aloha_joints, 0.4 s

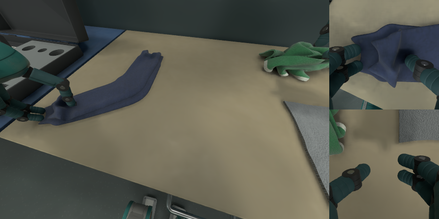R joints 77 63 -64 100 87 -89 -127, 474 -232 279, 0 0 -100, -100 -1 0, 34, tips 0 -26 145, 12 25 147, -12 25 147. L joints 40 92 -62 139 -114 61 12, 262 310 170, 6 -7 -100, 62 -78 9, 54, tips 0 35 145, 12 -36 146, -12 -35 146. Torso joints 479. Base. Head 15 54. Camera 178 18 374, 57 15 -81, 26 -97 0
[0.700, 1.608, -1.077, 2.428, -1.996, 1.067, 0.214, 0.43, 0.000, 0.035, 0.145, 0.012, -0.036, 0.146, -0.012, -0.035, 0.146, 1.346, 1.096, -1.116, 1.750, 1.516, -1.550, -2.214, 0.27, 0.000, -0.026, 0.145, 0.012, 0.025, 0.147, -0.012, 0.025, 0.147, 0.479, 0.000, 0.000, 0.000, 0.261, 0.941]

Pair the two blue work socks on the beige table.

[0.701, 1.584, -1.079, 2.417, -2.010, 1.068, 0.221, 0.33, 0.000, 0.027, 0.146, 0.012, -0.032, 0.147, -0.012, -0.029, 0.147, 1.348, 1.096, -1.115, 1.750, 1.516, -1.551, -2.214, 0.27, 0.000, -0.026, 0.145, 0.012, 0.026, 0.147, -0.012, 0.026, 0.147, 0.478, 0.000, 0.000, 0.000, 0.261, 0.940]
